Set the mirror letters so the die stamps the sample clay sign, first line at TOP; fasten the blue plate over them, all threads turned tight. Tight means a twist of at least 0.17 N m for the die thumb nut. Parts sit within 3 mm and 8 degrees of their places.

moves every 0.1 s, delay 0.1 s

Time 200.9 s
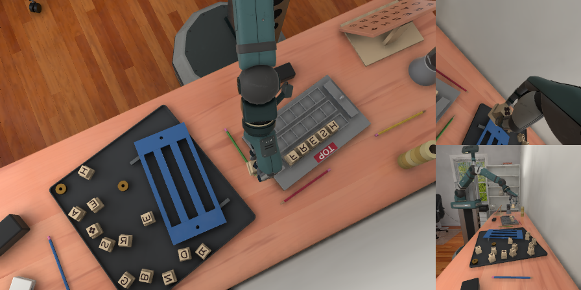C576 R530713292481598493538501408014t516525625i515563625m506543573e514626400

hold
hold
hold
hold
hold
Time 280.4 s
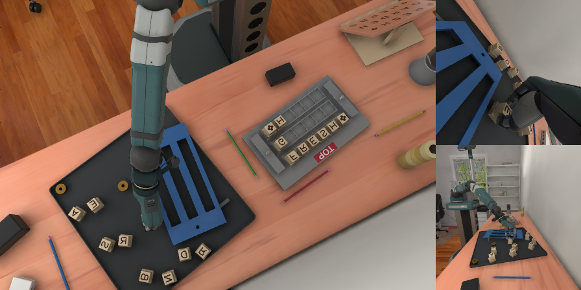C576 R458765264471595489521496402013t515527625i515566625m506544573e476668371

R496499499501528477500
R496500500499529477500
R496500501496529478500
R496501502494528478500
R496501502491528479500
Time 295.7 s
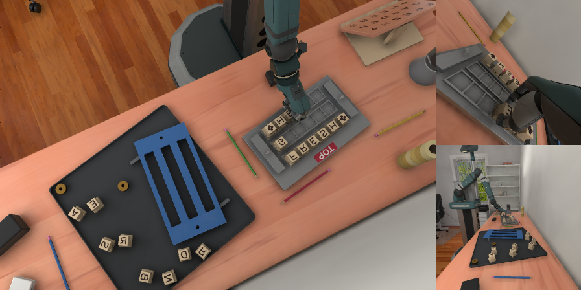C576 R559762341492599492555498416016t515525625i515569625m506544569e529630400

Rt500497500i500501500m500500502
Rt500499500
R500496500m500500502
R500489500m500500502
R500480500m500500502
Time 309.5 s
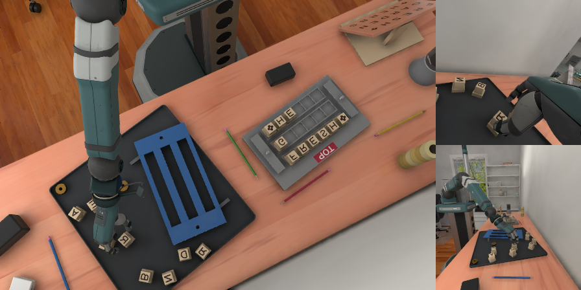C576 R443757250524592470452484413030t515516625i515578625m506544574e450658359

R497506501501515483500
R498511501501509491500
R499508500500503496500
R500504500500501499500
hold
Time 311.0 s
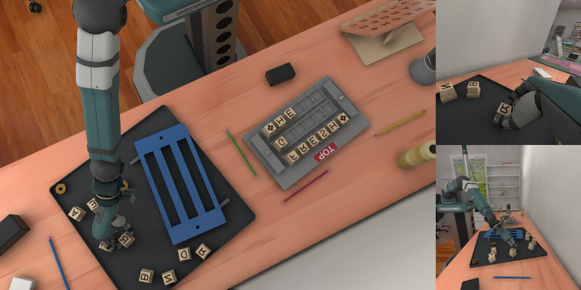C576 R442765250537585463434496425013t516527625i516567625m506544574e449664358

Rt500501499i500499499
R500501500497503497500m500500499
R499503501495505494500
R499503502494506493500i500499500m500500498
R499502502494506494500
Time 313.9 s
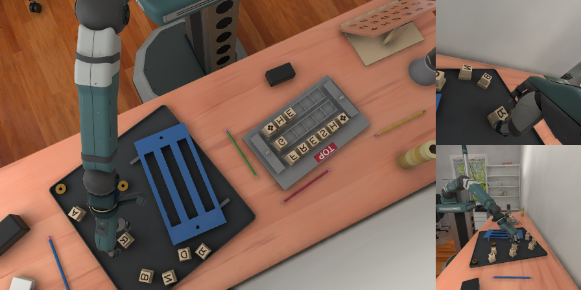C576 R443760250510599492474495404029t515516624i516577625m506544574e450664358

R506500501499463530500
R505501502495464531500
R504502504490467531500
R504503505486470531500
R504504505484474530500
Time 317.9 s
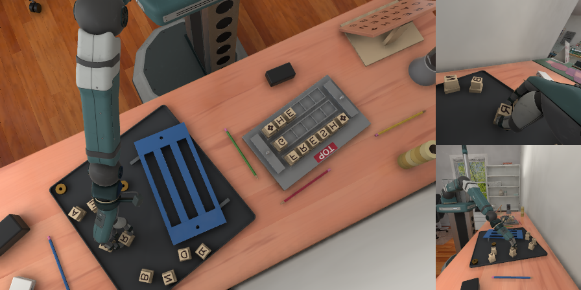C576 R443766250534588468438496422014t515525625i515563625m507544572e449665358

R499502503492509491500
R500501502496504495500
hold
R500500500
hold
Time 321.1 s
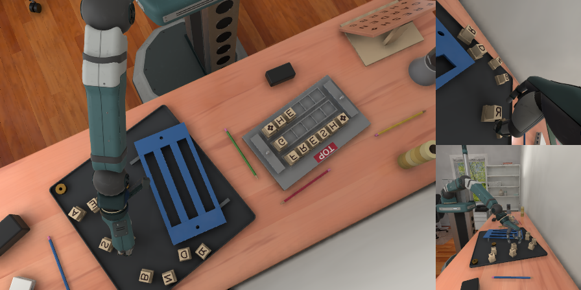C576 R443760250468594484533495406030t515515624i515577625m507544574e453663358

R504504505484474530500
R502503505483480527500
R501502504486487520500
R500502503490492513500
R500501501495496507500
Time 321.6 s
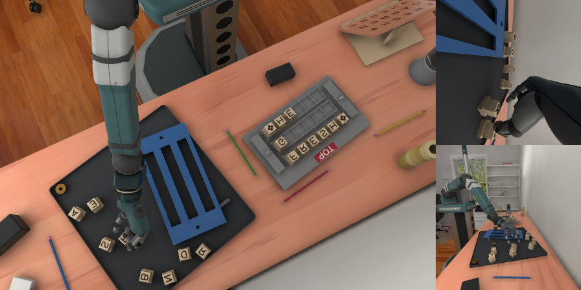C576 R444760250444564447566496425030t515515624i515577625m507544574e455660358

hold
hold
hold
R499495500500502497500
R499490500500504493500
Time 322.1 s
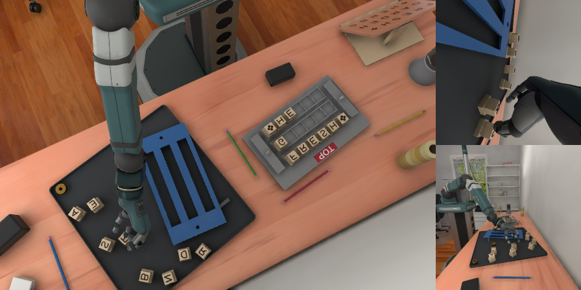C576 R444760250443560444568496427030t515515624i515577625m507544574e456661358

R499490499501508485500
R499494499502513478500
R498496499503517472500
R497496499503519469500
R496496499503521468500
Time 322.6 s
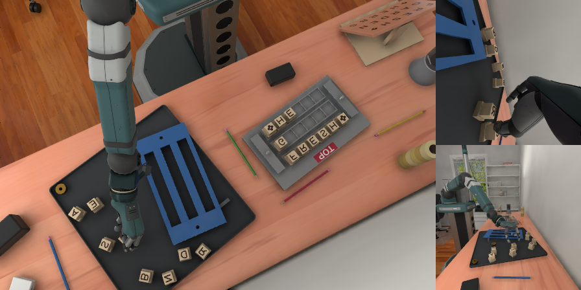C576 R444757251457579457547478414030t515515624i515577625m507544574e454657359

R496498499503522468500
R497499500502522468500
R497499500502523469500
R496499500502523469500
R495499501502524470500
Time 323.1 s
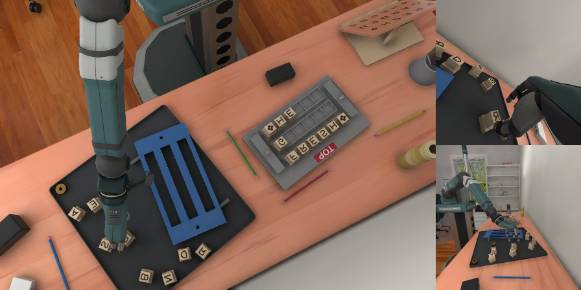C576 R444757251493595471495470405030t515515624i515577625m507544574e452657359

R496500501502524470500
R496500501501525471500
R497502502501523473500
R497503502501521476500
R498506501501515484500
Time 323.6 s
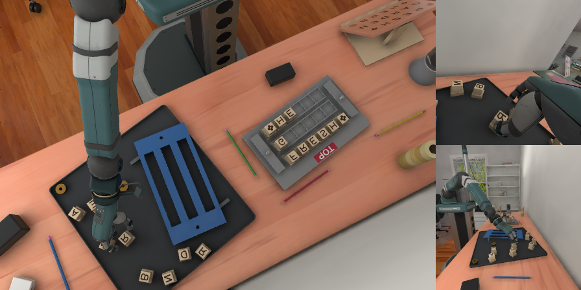C576 R443757251529590469446489417030t515515624i515577625m507544574e450657360

R498510501501508491500
R499508501500504496500
hold
hold
R499505499t500505500i500495500
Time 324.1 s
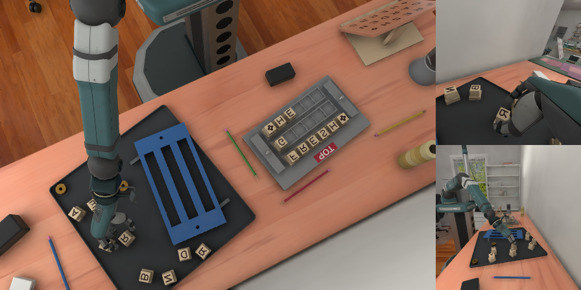C576 R443760251536586465435497424030t515515624i515577625m507544574e449659359

R498510498499501500500
R499513498i500495500
R499512499t500504500i500495500
R500508501500500500500i500495500
Rt500503500i500495500
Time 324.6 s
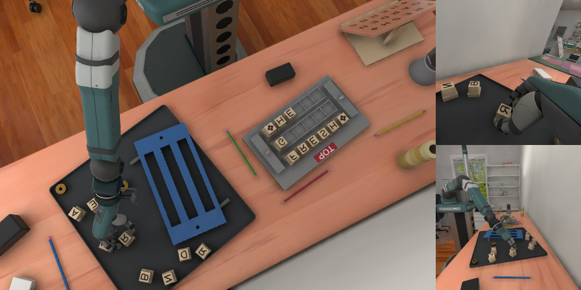C576 R443765251537586464435496424021t515521624i515571625m507544574e449663358

Rt500503500i500495500
Rt500503500i500495500
Rt500503500i500495500
R500500500t500504500i500495500
R500501500498502498500t500501500
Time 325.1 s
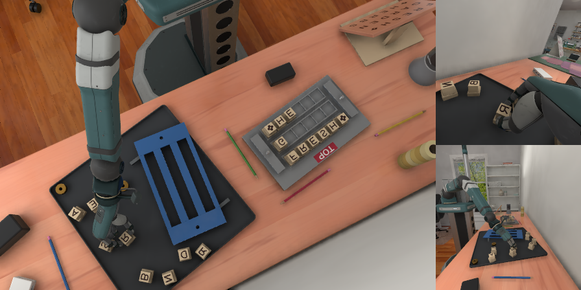C576 R443765251537586464435496424014t515525624i515564626m507544574e449664358

R500501501496505495500i500499499
R499502502493507492500m500500499
R499503503490509491500
R499503502491508492500
R500502502493505494500
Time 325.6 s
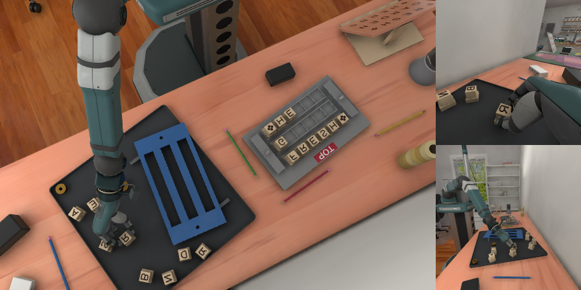C576 R443766251541577451427496432014t515525624i515563625m507544573e448664358

R500501501496503497500m500499499
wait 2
R500500500500500500500
Rt500501500
Rt500499500i500501500
Rt500496500i500504500
Rt500494500i500506500
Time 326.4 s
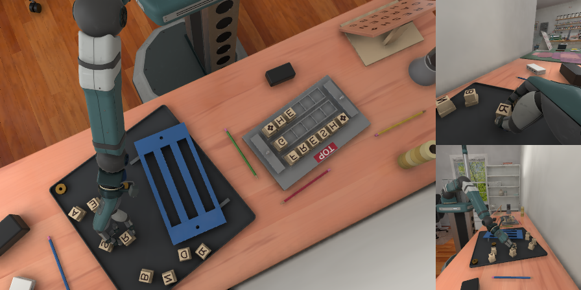C576 R443766251543573446424496435015t515524624i515564625m507543572e448665358

Rt500491500i500513500m500500501
Rt500494500
Rt500497500m500500502
hold
hold
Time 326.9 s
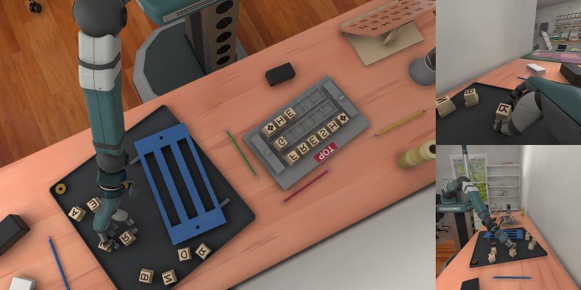C576 R443766251543573446424496435029t515516624i515577625m507543574e448665358

R500499500
R500492500
R500486500501499501500
R501484499507494507500
R501487497514488514500
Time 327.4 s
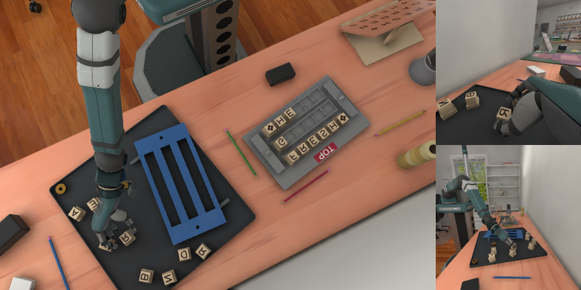C576 R443763251542574448425496434029t515516624i515577625m507543574e448663358

R502491495518480521500
R503494495520474525500
R504496496517469528500
R504497497514466528500
R504499498509464529500
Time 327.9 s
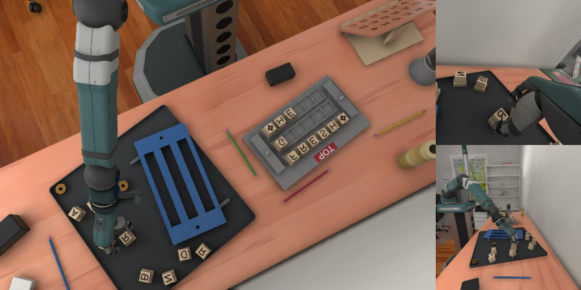C576 R443760250519597487461495408029t515516624i515577625m507543574e450661358

R505500499506463529500
R505500500501463529500
R505501502497464530500
R505502503493465531500
R505502504489468531500
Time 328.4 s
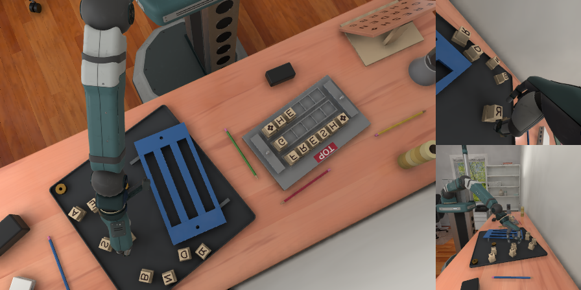C576 R443760250473596488526495404029t515516624i515577625m507543574e452663358

R504503505486473529500
R503503505485478526500
R501502504487485520500
R500502502491491513500
R500502501496496507500
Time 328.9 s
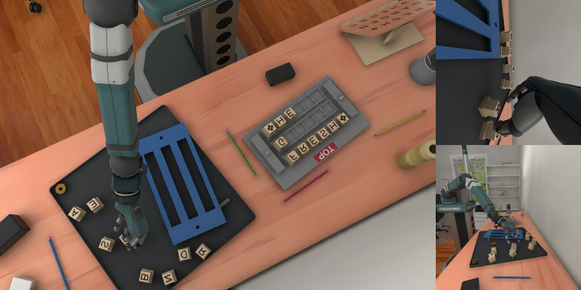C576 R444760251446570453563496423030t515516624i515577625m507543574e455659358

R500501501
hold
hold
R501504502497499502500t500506500i500496500
R503508503495497504500
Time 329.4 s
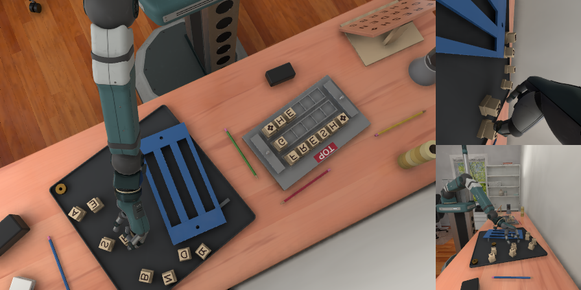C576 R444760251445567450565497424029t515516624i515577625m507543574e455659358

R503513504495497504500i500496500
R502513502t500504500i500496500
R501510501t500504500i500496500
Rt500504500
R500500500t500504500i500496500
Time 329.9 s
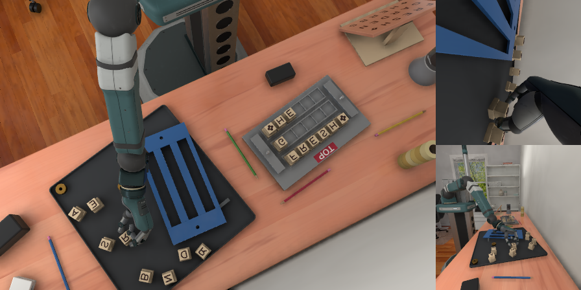C576 R445766252444561445568496426019t515524624i515571625m507543574e456664357

Rt500504500
Rt500504500i500496500
Rt500504500i500496500
R500499500502501498500t500504500
R499499499505503494500t500501500i499500500
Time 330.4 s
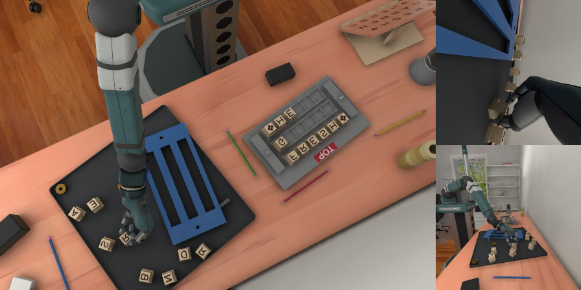C576 R445766252444562445568496426012t515528625i515567625m507543574e456664357

R499499498509507489500m499500499
R498498497512511484500
R498497496514515480500i501499500m500500498
R498497496514519477500t500502500i501498500
R497497497513522476500
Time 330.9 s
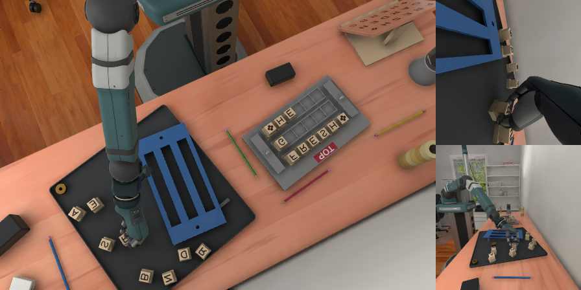C576 R445766251455583467552495415012t515528625i515567625m506543573e455663357

R497498497510523476500t500502499
R497499498507525477500
R497500498505525478500
R496499499503524480500
R497500499501521483500
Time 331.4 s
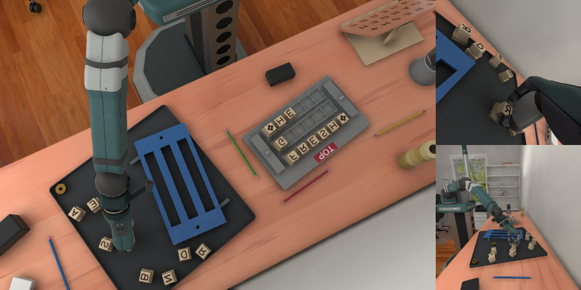C576 R444765251485599494510496401012t515529624i516567626m507543572e453667357

R497500500500516487500
R498500500500511492500
R499500500500505496500
R500499500
R500493501
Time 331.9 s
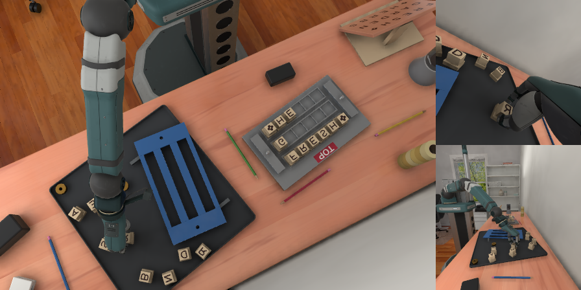C576 R444766251501600496489496401012t515529624i516567626m507543572e451668357

R500484501
R500473500
R501466501
R508463505500499500500
R517462511500497501500
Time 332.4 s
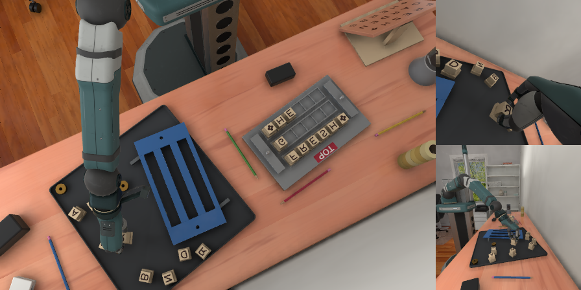C576 R444754251500600496489496401012t515529624i516567626m507543572e451660358

R527462517501494501500
R534464522501493502500
R541465526501491502500
R544466528501490502500
R546467529501490502500
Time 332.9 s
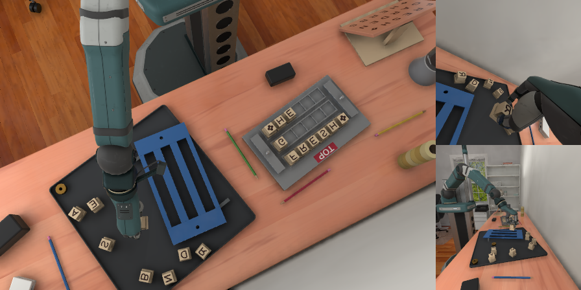C576 R460736262498600496501496400012t515529624i516567626m507543572e458640366

R547469529501490502500
R548469529501489502500
R548469529501489502500
R544472526501490502500
R538476523501491502500
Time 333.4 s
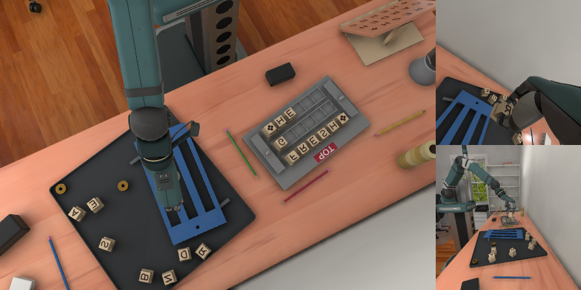C576 R483720276495600496519497402012t515529624i516567626m507543572e466623379

R528482517501493501500
R520488511501495501500
R511494506
hold
hold
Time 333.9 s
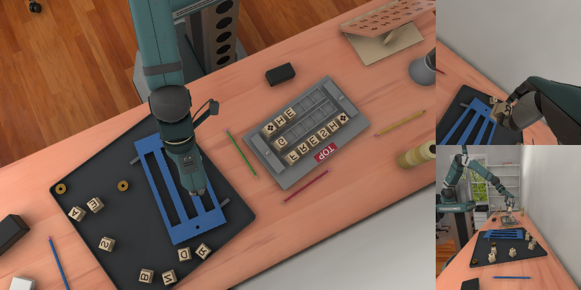C576 R493713283493600496528498404012t515529624i516567626m507543572e470617387

hold
B499500500
B492500500
B480500500
B465500500
B452500500
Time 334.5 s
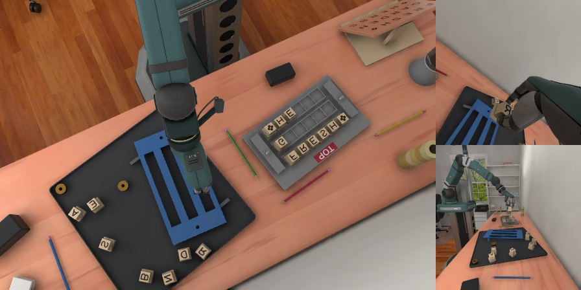C576 R497713285494600497528499404012t515529624i516567626m507543572e473617388

B442500500
B437500500
B436500500
B440500501
B447500501
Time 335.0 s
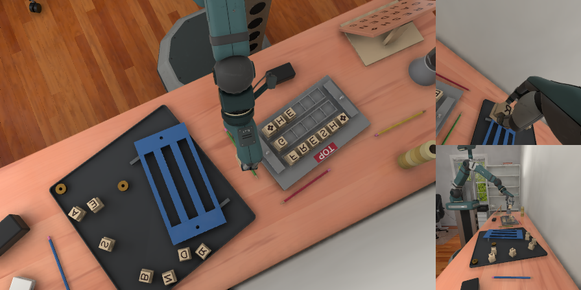C576 R525713298493600497528499404012t515529624i516567626m507543572e499617401

B458500500
B472500500
B487500500
hold
hold
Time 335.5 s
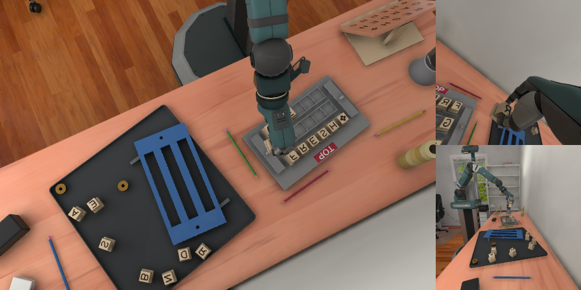C576 R539713306493600496528498404012t515529624i516567626m507543572e516617409

hold
hold
hold
hold
R503503506500499500500t501502500i500497499
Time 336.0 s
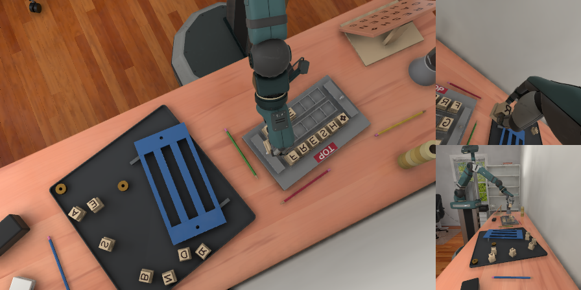C576 R539713305494600497528499404012t515529624i516567626m507543572e516617409

R508508512499498500500t501503500i500496499m500500499
R514514521498497500500m500500498
R519519530498495499500t501504499
R525524538498494499500m500500498
R528528543498493499500t500504499
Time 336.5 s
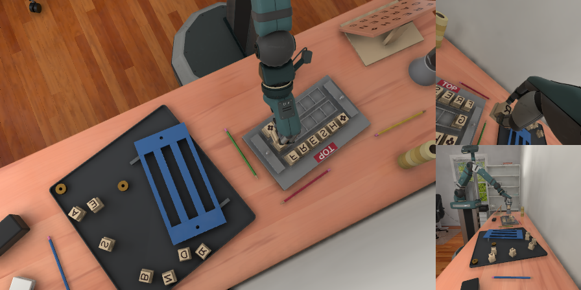C576 R545720315494600494533496406011t516529624i515566625m507543571e517615412

R530531545497492499500
R530532545497492499500
R529533543498492499500
R526533539498492499500
R522533533498493499500
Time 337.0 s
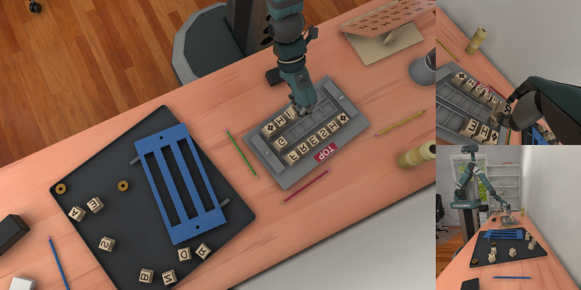C576 R559736337497599488546491412011t516529624i515567625m507543570e524614415

R518534526499495499500
R512536516500497499500
R507538509500498500500
R503532504
R501522501
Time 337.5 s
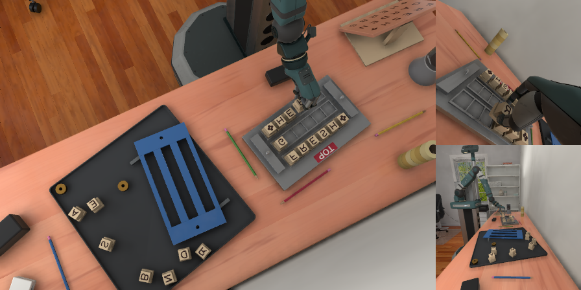C576 R565754346499599487552489415011t515529624i515566625m507543570e532623408

R500510500
R500503500
hold
hold
R501501501499498501500
R502502501498496503500
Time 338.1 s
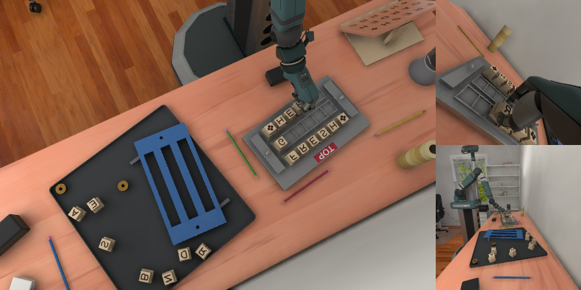C576 R565758346499599486552489415011t515529624i515566625m507543570e533627405

R502503502497494504500
R502503501498495504500
R501503501499497502500
R500503500
R499502501
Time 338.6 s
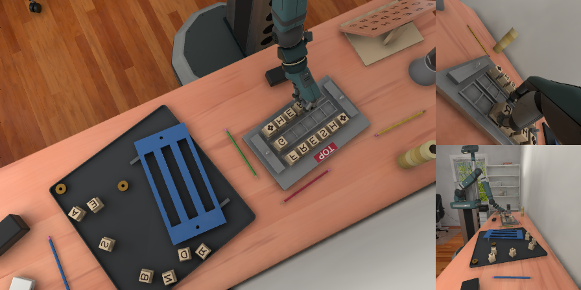C576 R566759346495598483559489420011t515529624i515566625m507543570e534628404

R498501501
hold
R499501500
R500503499503500502500
R501504498505500503500
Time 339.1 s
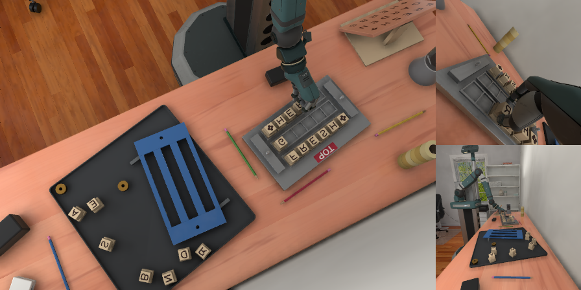C576 R566760346494598483559490420011t515529624i515566625m507543570e535628404

R502503498505499503500
R503502499
hold
R501501500
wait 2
Rt500502500
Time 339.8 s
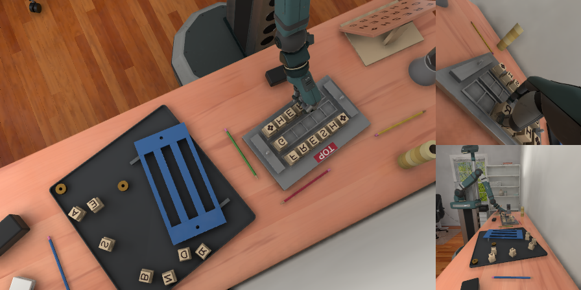C576 R566762346491599488560496420012t515528624i515567625m507543570e535629404

Rt500501500i500499500
Rt500499500i500501500
Rt500497500i500504500
Rt500496500i500505500
hold
Rt500497500i500501500m500500502
Rm500500503
R500498500m500500504
R500493500
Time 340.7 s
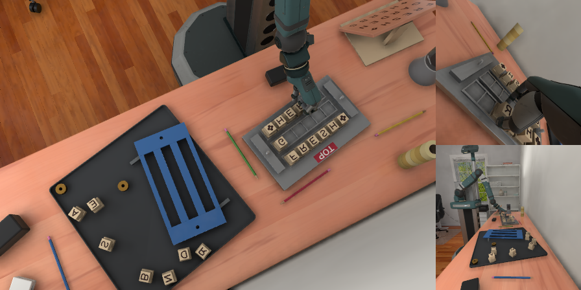C576 R566762346491599488560496420018t515524624i515571625m507543571e535629403

R500485500
R500475500
R501468499500499501500
R506462493498496502500
R511458485495493504500
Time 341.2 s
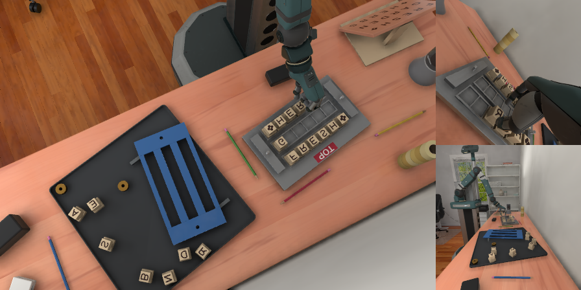C576 R567753346491599488560496420019t515523624i515571625m507543574e533623409

R517455477493489505500
R521454473491487507500
R523454471490486507500
R523455470490486508500
R521459472490487507500
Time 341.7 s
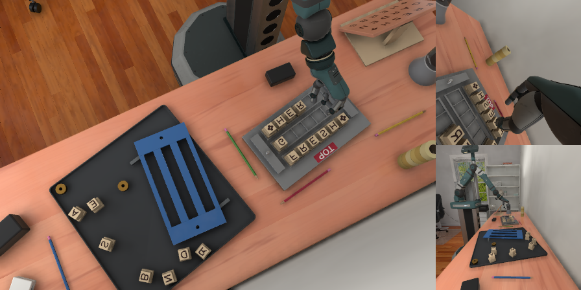C576 R575730334485595474575493434019t515523624i515571625m507543574e530616416

R518466476491489506500
R514475483493492504500
R509483488496495503500
R505492494
R502497498499499500500
